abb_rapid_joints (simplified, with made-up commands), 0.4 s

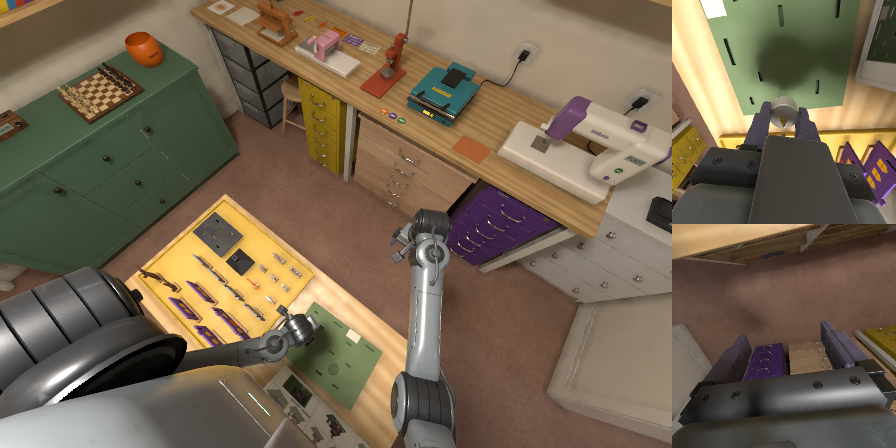R joints 26 -13 -25 68 -1 -97 28, 531 11 311, 0 0 -100, 0 100 0, 94. L joints -31 13 -34 101 21 -67 -88, 151 125 115, 0 0 -100, -97 24 0, 36. Torso joints 724. Base. Head 39 66. Camera 206 37 1054, 32 26 -91, 63 -78 0
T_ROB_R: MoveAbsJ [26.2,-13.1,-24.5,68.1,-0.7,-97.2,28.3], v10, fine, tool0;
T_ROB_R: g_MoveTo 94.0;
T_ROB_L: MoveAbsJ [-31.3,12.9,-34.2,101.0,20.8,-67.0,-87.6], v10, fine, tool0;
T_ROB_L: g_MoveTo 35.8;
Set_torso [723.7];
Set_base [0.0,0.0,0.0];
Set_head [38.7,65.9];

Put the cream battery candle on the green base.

T_ROB_R: MoveAbsJ [26.2,-13.0,-24.5,68.0,-0.7,-97.1,28.2], v10, fine, tool0;
T_ROB_L: MoveAbsJ [-25.7,4.5,-48.3,88.8,37.5,-63.4,-78.7], v300, fine, tool0;
T_ROB_L: g_MoveTo 0.0;
Set_base [-0.1,0.0,0.0];
